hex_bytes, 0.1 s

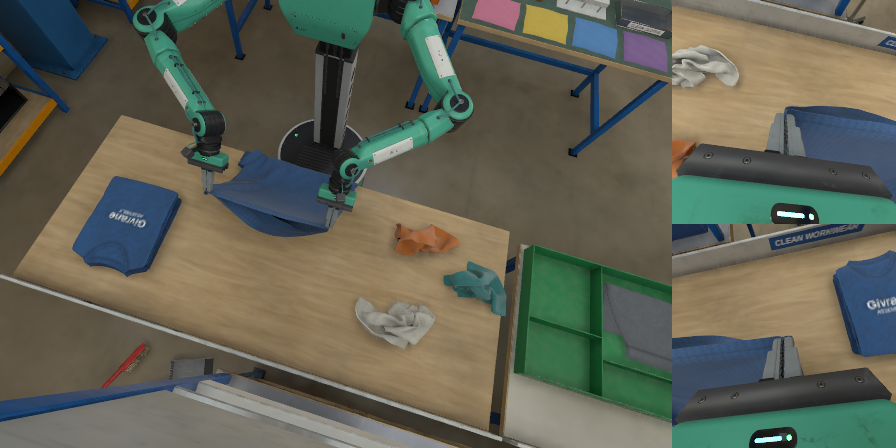R -337 1008 523, -16 82 -56, -96 0 28, 3. L 57 1005 407, -16 82 -55, -96 0 28, 3. Base. Camera 2123, 7 93 37, 100 -8 0

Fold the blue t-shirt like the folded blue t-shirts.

7C780A7D2800800800F327C47FA7D1800800800F378458027FF
